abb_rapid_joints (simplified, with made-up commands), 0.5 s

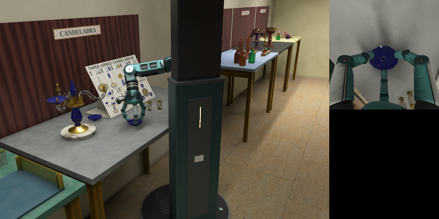R joints -75 -6 88 39 -90 77, 74 250 34, 0 0 -100, 100 -9 0, 57, tips 0 -36 152, 32 18 152, -33 19 152. Torso joints 827. Base. Camera -1264 518 587, 89 -29 -35, -31 -95 -2
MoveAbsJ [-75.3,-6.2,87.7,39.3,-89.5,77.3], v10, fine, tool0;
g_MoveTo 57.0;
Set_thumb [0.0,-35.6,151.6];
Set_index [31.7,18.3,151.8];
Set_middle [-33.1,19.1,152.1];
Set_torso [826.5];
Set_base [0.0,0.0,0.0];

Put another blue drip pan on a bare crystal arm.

MoveAbsJ [-75.3,-7.0,92.0,39.5,-91.6,80.3], v40, fine, tool0;
g_MoveTo 42.0;
Set_thumb [0.0,-25.2,148.6];
Set_index [16.5,9.2,146.9];
Set_middle [-17.0,10.1,147.1];
Set_base [-0.3,0.0,0.0];
